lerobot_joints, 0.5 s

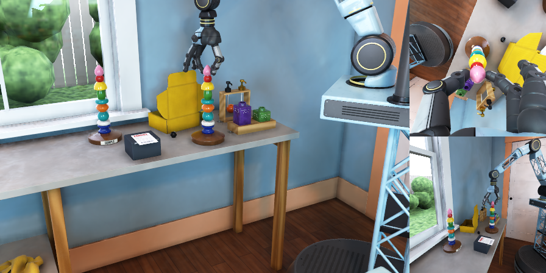R joints -1 26 -1 104 0 50 10, 702 -1 317, 1 -1 -100, 99 -16 1, 30, tips 0 -28 175, 30 94 177, 0 26 178, -30 95 176. Torso joints 566. Camera -100 1554 666, 44 -83 -35, -89 -46 -1
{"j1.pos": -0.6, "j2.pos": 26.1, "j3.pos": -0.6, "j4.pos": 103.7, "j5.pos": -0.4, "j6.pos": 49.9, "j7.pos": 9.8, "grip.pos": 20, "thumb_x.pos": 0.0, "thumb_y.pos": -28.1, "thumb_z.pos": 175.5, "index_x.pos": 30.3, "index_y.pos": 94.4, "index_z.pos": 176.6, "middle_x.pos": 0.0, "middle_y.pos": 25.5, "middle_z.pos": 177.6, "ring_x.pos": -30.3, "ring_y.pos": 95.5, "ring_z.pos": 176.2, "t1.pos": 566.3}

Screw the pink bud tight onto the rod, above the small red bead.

{"j1.pos": -10.2, "j2.pos": 26.8, "j3.pos": -12.8, "j4.pos": 103.3, "j5.pos": 6.8, "j6.pos": 50.6, "j7.pos": 58.0, "grip.pos": 10, "thumb_x.pos": 0.0, "thumb_y.pos": -14.5, "thumb_z.pos": 170.9, "index_x.pos": 30.3, "index_y.pos": 94.2, "index_z.pos": 176.7, "middle_x.pos": 0.0, "middle_y.pos": 6.4, "middle_z.pos": 171.0, "ring_x.pos": -30.3, "ring_y.pos": 94.9, "ring_z.pos": 176.4, "t1.pos": 566.4}
